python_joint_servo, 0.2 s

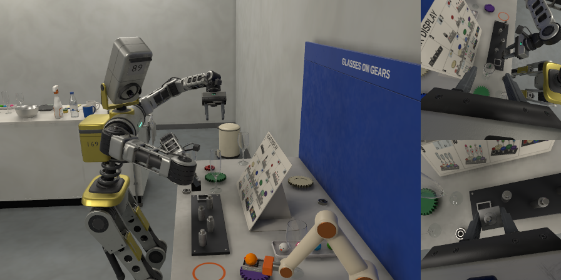R joints 77 33 -91 140 -134 99 100, 342 -78 115, 50 4 -86, 7 -100 0, 40. L joints 113 55 -92 100 -46 72 -43, 431 127 338, 2 -67 -74, -100 -2 0, 60. Torso joints 412. Base. Camera 383 -1530 769, 1 95 -31, 100 -2 -2
right.servo_j([1.336, 0.571, -1.592, 2.445, -2.330, 1.733, 1.739])
right.gripper.move(0.040)
left.servo_j([1.966, 0.964, -1.600, 1.748, -0.805, 1.263, -0.747])
left.gripper.move(0.060)
torso.move(0.412)
base.move(0.000, 0.000, 0.000)

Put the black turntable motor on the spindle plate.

right.servo_j([1.341, 0.425, -1.710, 2.436, -2.374, 1.782, 1.922])
right.gripper.move(0.000)
left.servo_j([1.966, 0.965, -1.600, 1.749, -0.805, 1.262, -0.747])
